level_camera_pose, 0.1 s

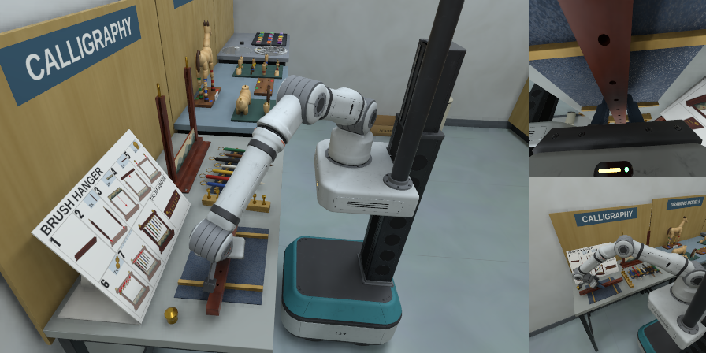R -87 653 613, 5 79 61, -100 0 7, 28. Base. Camera 687, 1 56 83, 100 -2 0
R478663403505579561400500507028 B500500500

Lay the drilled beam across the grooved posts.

R477654405503578562400498507000
